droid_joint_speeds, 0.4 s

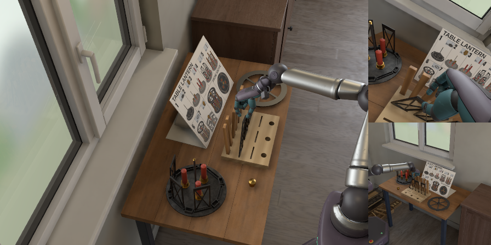R joints 89 63 72 77 -34 51 -25, 502 -368 205, -2 21 -98, 100 -2 -2, 8, tips 15 30 124, 15 63 125, 6 43 75, -10 40 66, -21 39 60. Torso joints 594. Base. Camera 315 852 1631, 22 -60 -77, -96 -28 -5

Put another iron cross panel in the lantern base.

[0.03, 0.13, 0.00, 0.04, -0.03, -0.06, -0.03, 0.92, 0.000, 0.000, 0.000, 0.000, 0.000, 0.000, 0.000, 0.000, 0.000, 0.000, 0.000, 0.000, 0.000, 0.000, 0.000, 0.002, 0.000, 0.000, 0.000]
